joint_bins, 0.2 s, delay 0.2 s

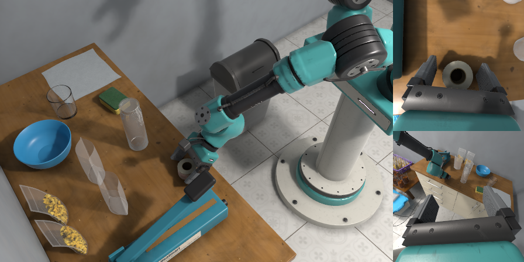R joints 8 -6 125 87 29 37, 470 -244 1184, 81 51 -29, 59 -73 34, 94. L joints -9 61 74 87 -21 86, 819 85 830, 72 1 -69, 1 -100 0, 84. Camera 1028 661 1761, -25 -57 -78, -89 45 -4

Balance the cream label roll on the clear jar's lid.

128 128 128 128 128 128 255 128 128 128 128 128 128 136
